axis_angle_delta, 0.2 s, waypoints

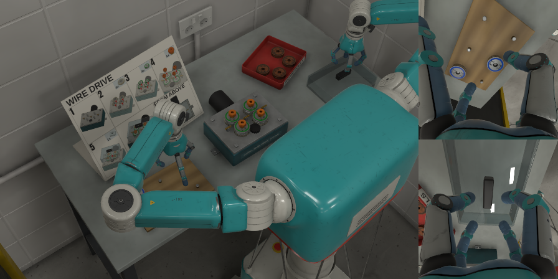R 315 -434 128, 1 0 -100, -67 74 -1, 52, tips 0 -33 123, 33 0 123, 0 33 123, -33 0 123. L 377 272 149, 1 0 -100, -33 -94 0, 60, tips 0 36 123, 90 0 114, 0 -37 123, -96 0 109. Base. Camera -376 769 1453, 46 -38 -80, -66 -75 -1

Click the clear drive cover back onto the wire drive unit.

right position: 0.0 -0.3 -1.2; rotation: -0.04 -0.02 -1.00 1.5; gripper: 5.2; thumb: 0.0 0.0 0.0; index: 0.0 0.0 0.0; middle: 0.0 0.1 0.0; ring: -0.1 0.0 0.0
left position: 0.0 -0.1 -0.1; rotation: 0.14 0.27 0.95 0.7; thumb: 0.0 0.0 -0.1; index: 0.4 0.0 -0.4; middle: 0.0 0.0 0.0; ring: 0.0 0.0 0.0
